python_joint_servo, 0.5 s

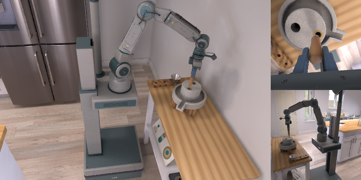R joints -18 18 -43 102 14 65 -10, 499 -134 301, -1 1 -100, -34 -94 0, 26. Torso joints 540. Base. Camera -73 -1138 1077, 16 74 -65, 99 -16 6
arm.servo_j([-0.314, 0.322, -0.751, 1.787, 0.243, 1.135, -0.170])
arm.gripper.move(0.026)
torso.move(0.540)
base.move(0.000, 0.000, 0.000)

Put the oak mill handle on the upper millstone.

arm.servo_j([-0.290, 0.345, -0.743, 1.804, 0.260, 1.096, -0.198])
arm.gripper.move(0.000)
